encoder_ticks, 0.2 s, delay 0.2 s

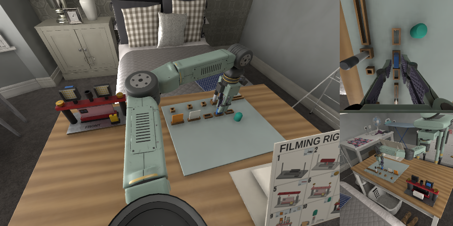R joints -4 99 85 85 82 95 5, 673 -359 67, 0 -1 -100, -100 -6 0, 24. Torso joints 600. Base. Head -12 46. Camera 235 -16 531, 68 -14 -72, -20 -98 0
1999,3170,3020,3013,2980,3126,2110,24,600,0,0,2048,1916,2568

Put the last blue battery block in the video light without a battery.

2000,3165,3025,3013,2983,3121,2110,24,600,0,0,2048,1916,2568
